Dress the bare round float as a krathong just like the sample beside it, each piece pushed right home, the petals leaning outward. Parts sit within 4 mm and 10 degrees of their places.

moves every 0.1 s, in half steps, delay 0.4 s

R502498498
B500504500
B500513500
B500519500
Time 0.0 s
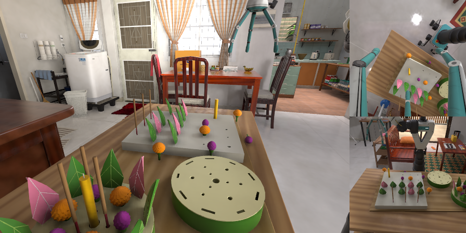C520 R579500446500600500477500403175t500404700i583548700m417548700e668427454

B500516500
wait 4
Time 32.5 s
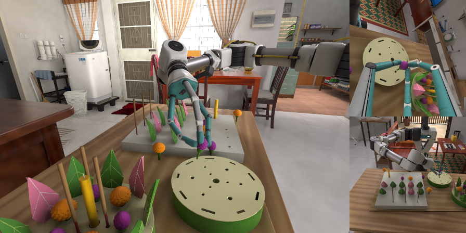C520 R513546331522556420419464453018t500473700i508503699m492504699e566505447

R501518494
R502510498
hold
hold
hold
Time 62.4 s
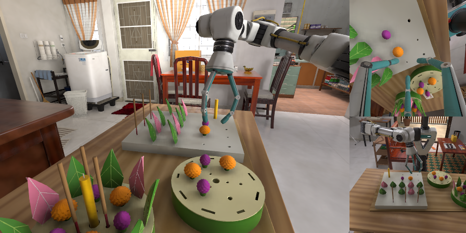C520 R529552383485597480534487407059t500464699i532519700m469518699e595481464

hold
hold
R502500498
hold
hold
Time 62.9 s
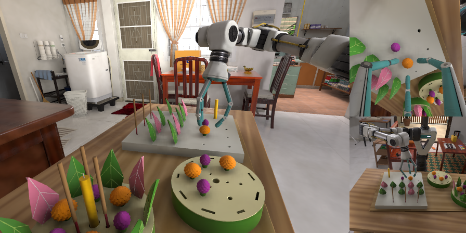C520 R527559391484597482530488405059t500464699i532519700m469518699e601486468

hold
R499512496t500504501i496497500m504497500
R496524493
R496532493t500504500i496497500
R496528493t500506500i495497500m504498500
R499518494m504498500
Rt500505500i495498500m504498500
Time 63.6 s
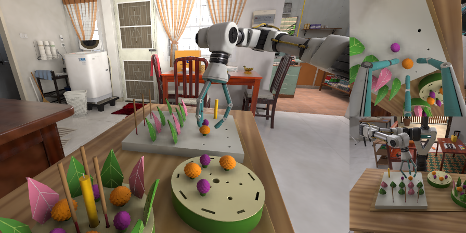C520 R527560391483597482530488405055t500466700i530517700m470517699e600487468

Rt500505500i495498500m504498500
Rt500505500i495497500m504498500
Rt500505500i496497500m504498500
R502496498t500505500i496497500m504498500
R502482498t500501500i499499500m500499500
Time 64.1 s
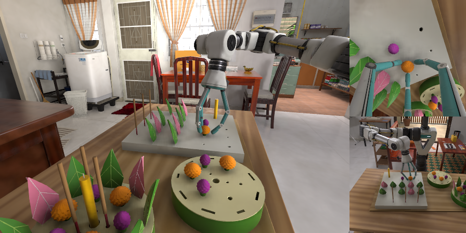C520 R526565390484597482530488405041t500474700i523514700m476514699e599488468

R502468498t500512496i485491494m514491495
R500452498t500524491i470483487m529483488
R501442494t500532487i460477480m539477481e505476497
R500424480500498500500
R502410459502494500500t500525491i465479484m535479484
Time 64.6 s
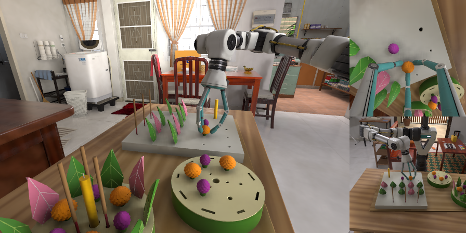C520 R526564390484597482530488405033t500478700i520512700m479512700e599488468

R502412420500490500500t500518494i473483488m528483488
R502430385502486500500
R503456356500484500500i472483488e414450432
R502480344500482500500t500519494
R503494338500482500500
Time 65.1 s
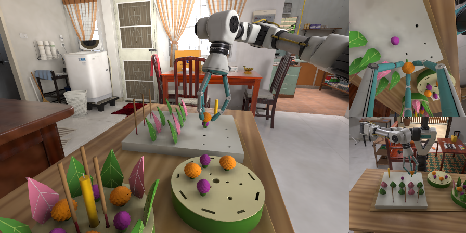C520 R526551387484597482532488406029t500482698i518511699m481512699e598483466

R503500338500482500500
R502504336498482500500
R502504336498482500500
R505508340498482500500e417486387
R504514346498482500500i471485488e427488385
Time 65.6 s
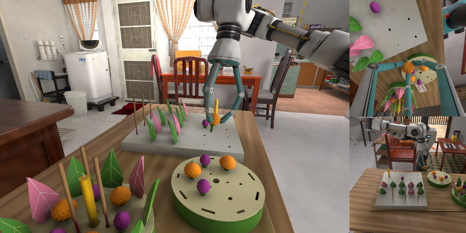C520 R527544358486597481542489410029t500481698i518511699m481512699e581472452

R503530371498486500500e437500403
R504546403498490500500
R502548440t500520493i470483487m529482487
R502540469t500519494i471484488m528483488
R503528485
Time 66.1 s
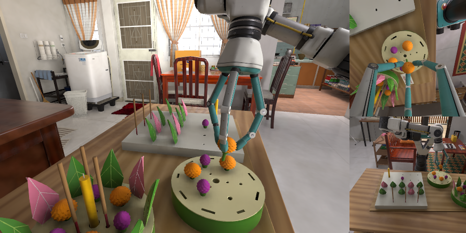C520 R527546326489597480553488416029t500481698i518511699m481512699e562468428

R503518493
R502510498
hold
hold
hold
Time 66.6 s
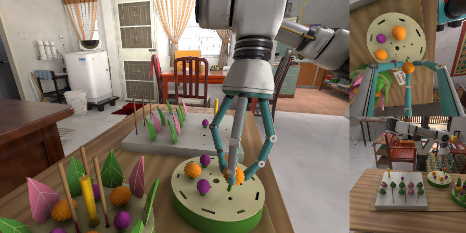C520 R527554316490597478556488418029t500481698i518511699m481512699e555470417

hold
R502500498496500499500
R500504500491500496500
R498506502487500495500
R499508504486500493500
R499508504486500493500
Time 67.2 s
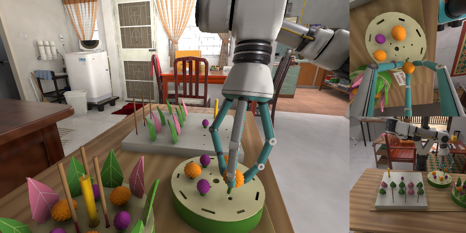C520 R527555316489597478556488418029t500481698i518511699m481512699e555471417

R501508504486500493500
R500508502491500494500
R500510500
R502514498
R502518498
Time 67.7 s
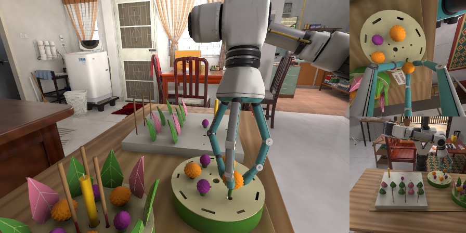C520 R527557316494595470555478419029t500481698i518511699m481512699e555476422

R502522498
R502526498
R502526498
R502520498t500518495i471485488
R502512498
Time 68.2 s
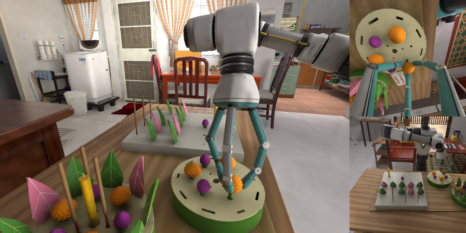C520 R527560316496594467554474420029t500481698i518511699m481512699e555480425

Rt500519494i469484487m531483487
Rt500522492i465482484m535481484
Rt500525491i462480482m538479482
Rt500527490i460479480m540477480
hold
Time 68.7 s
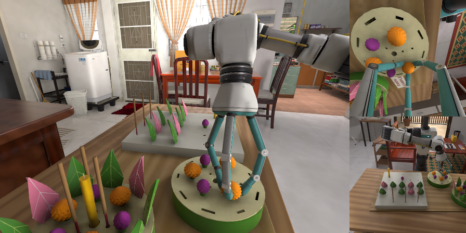C520 R527563316496594467555474420029t500481698i518511699m481512699e554482425

Rt500513496i479489492m521488492
R502502498t500499500i500500501m500500501
Ri501500500m499500500
R502500498t500498500i501501500m499501500
Rt500498500i502501499m499501499
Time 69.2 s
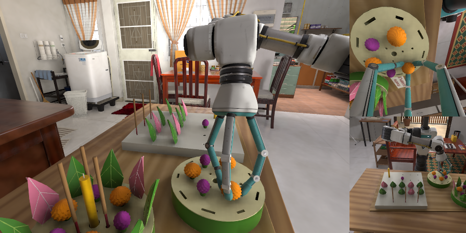C520 R527563316496594466554474420028t500482698i517512699m481512699e554483425

Rt500497500i502502500m498501500
R502494498t500491500i507503500m494503500
R502494498t500491501m495502501
R501484504t500493501i506502500
R503468516t500497501m499500500
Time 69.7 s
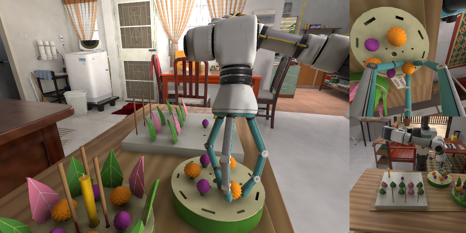C520 R527564316496594467554474420034t500479698i520513699m478514699e554483425

R505450542502502500500
R508440576504506499500
R509446612508510498500
R509462639510512498500
R510478655512514498500t500499500e588492600
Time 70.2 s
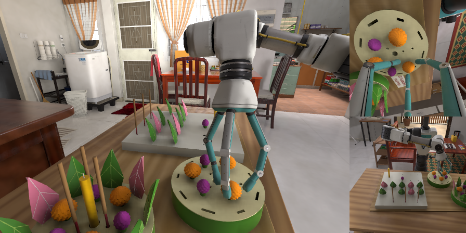C520 R527561318496594467554474420049t500469699i527516699m473516700e555482426

R509486662514516499500
R510488663514516499500
R510490663514516499500
R510492663514516499500
R510492663514516499500
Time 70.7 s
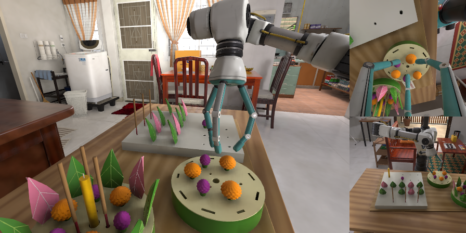C520 R528553343494596472548478415050t500469699i527516699m473516699e567478442

R510492663516516499500e599516565
R509492662514516499500e599518555
R508504647514514499500
R505524624510512500500
R502540587508508500500
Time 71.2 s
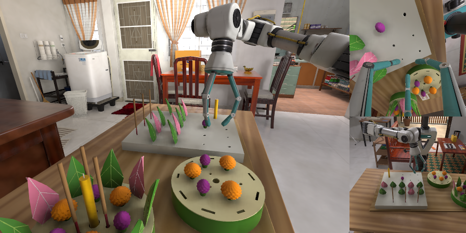C520 R530551378491598481538486409050t500468699i527516699m473516699e588480460

R499544551
R499536523
R499524506
R500514498
hold
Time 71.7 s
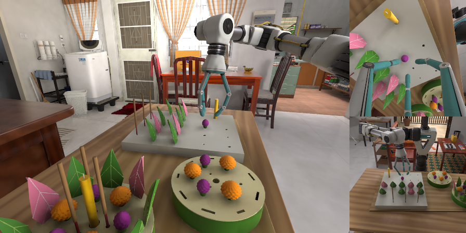C520 R530555405490599489530492405050t500468699i527516699m473516699e605485470

hold
R502500498
hold
hold
R502510498t500502500i498499500m502499500
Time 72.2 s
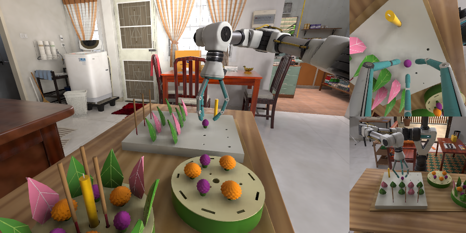C520 R530560407490599490530493405050t500468699i527516699m473516699e606488470

R499522496t500504500i497498500m504498500
R499528496500502500500t500504500
R499526496t500504500i497498500m504498500
R501516496t500504500i497498500m504498500
Rt500504500i497498500m504498500
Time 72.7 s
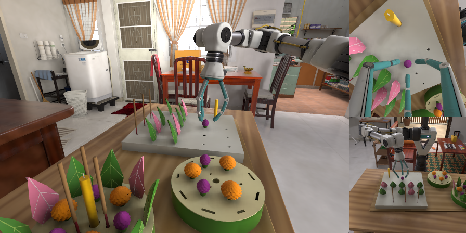C520 R530561407490599490530493405048t500469699i526515699m474515699e606488470

Rt500504500i497498500m504498500
Rt500504500i497498500m504497500
Rt500504500i497498500
R502496498t500504500i497498500m503497500
R502482498t500504500i497498500m504498500
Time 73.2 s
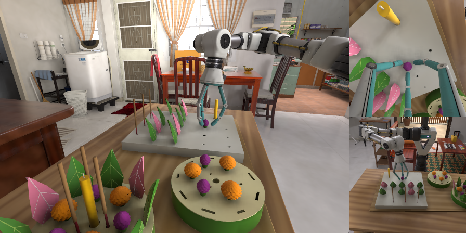C520 R530565406490599490529493405035t500476699i522512699m480512699e605490471

R502466498t500504500i497498500m504498500
R501450496t500504500i497499500m504498500e501480496
R502438489500498500500t500504500i497498500m504498500
R503426465502490500500t500505498i493496498m508495497
R504420434502482500500t500517493i478487491m522487490
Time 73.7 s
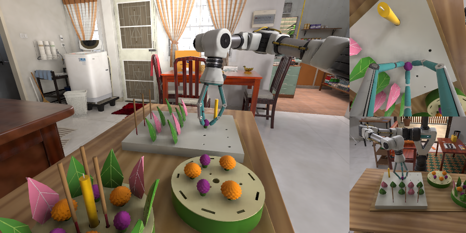C520 R530564406490599490529493404023t500483699i517510699m486508699e605490471

R508430392502470500500t500527488i465480482m535480481
R510448361502460498500t500529487i462478480m536479480e420452449
R512464342502454498500t500527489i461477479
R512472334500452498500t500525489
R514476332500452500500t500525490m534481481
